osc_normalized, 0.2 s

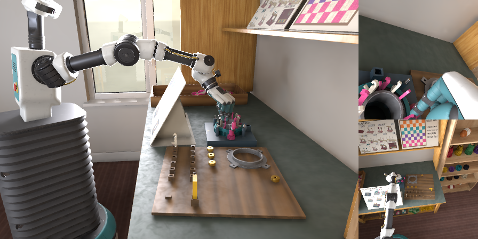R 588 -636 104, 3 -4 -100, 24 -97 5, 0, tips 16 36 124, 17 51 126, 7 45 63, -10 43 56, -22 42 50. Base. Camera -192 -1333 477, 57 75 -34, 79 -61 -2

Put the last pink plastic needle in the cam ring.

[0.000, 0.000, 0.000, 0.000, 0.000, 0.000, 1.00, -0.010, -0.052, 0.013, -0.002, 0.038, 0.013, 0.000, 0.000, 0.000, 0.000, 0.000, 0.000, 0.000, 0.000, 0.000, 0.000, 0.000, 0.000]
